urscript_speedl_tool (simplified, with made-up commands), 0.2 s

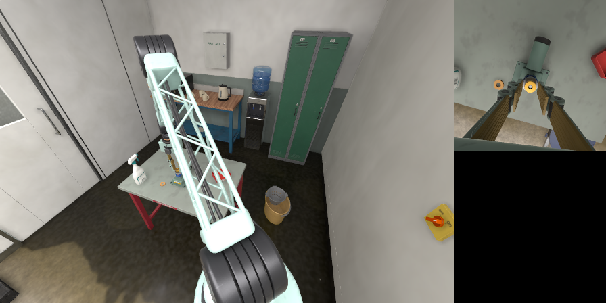R -353 835 874, 0 100 0, 98 0 -19, 39. Camera 981, 0 62 79, 100 0 0

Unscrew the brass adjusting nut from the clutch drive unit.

speedl(in_tool([0.000, 0.000, 0.000, 0.00, 0.00, 1.54]), a=5)
rq_move(199)
